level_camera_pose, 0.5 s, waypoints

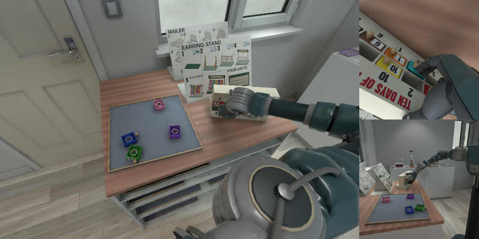R 225 483 544, 10 24 97, -3 97 -24, 83, tips 14 -4 124, 24 94 125, 7 94 125, -10 40 67, -22 39 59. Base. Head -50 48. Camera 1419, 0 74 67, 100 0 0
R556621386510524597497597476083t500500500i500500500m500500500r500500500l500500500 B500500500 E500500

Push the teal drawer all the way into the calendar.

R556622386510514598499599486067t500525501i500502500m500498501l500500499
